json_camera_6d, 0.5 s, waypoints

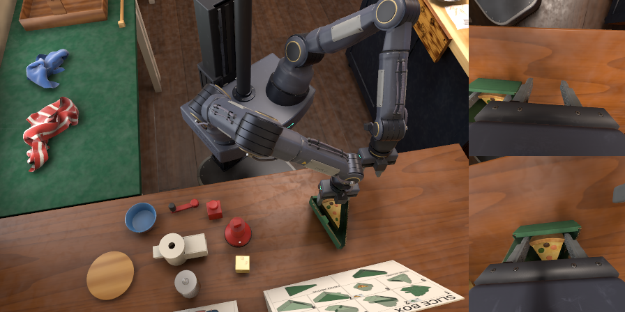R 322 148 1135, 3 50 86, 100 -7 1, 71. L 452 61 1155, 4 62 78, 99 -11 3, 56. Base. Camera 1116, -3 -50 -86
{"right": {"position": [0.322, 0.148, 1.135], "rotation": [-0.070, -0.860, 0.505, 0.997, -0.074, 0.012], "gripper": 0.071}, "left": {"position": [0.452, 0.061, 1.155], "rotation": [-0.101, -0.778, 0.621, 0.994, -0.106, 0.029], "gripper": 0.056}, "base": [0.000, 0.000, 0.000]}

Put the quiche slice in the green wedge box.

{"right": {"position": [0.322, 0.158, 1.152], "rotation": [-0.070, -0.861, 0.504, 0.997, -0.074, 0.013], "gripper": 0.086}, "left": {"position": [0.452, 0.060, 1.155], "rotation": [-0.100, -0.778, 0.620, 0.994, -0.106, 0.028], "gripper": 0.056}, "base": [0.000, 0.000, 0.000]}
